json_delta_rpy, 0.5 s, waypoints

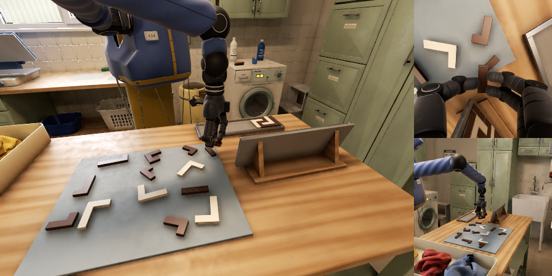R 757 -125 69, 1 -1 -100, -52 86 -1, 12, tips 0 -18 159, 15 16 160, -15 16 160. Camera 1202 -486 430, -69 51 -52, 60 80 -1

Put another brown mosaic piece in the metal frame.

{"arm": {"position": {"x": -82.8, "y": 177.8, "z": -1.6}, "rotation": {"roll": 0.3, "pitch": 0.7, "yaw": 25.1}, "grip": 0.00, "thumb": {"thumb_x": 0.0, "thumb_y": 5.0, "thumb_z": -3.0}, "index": {"index_x": 0.0, "index_y": -4.9, "index_z": -2.2}, "middle": {"middle_x": 0.0, "middle_y": -3.3, "middle_z": -1.8}}}
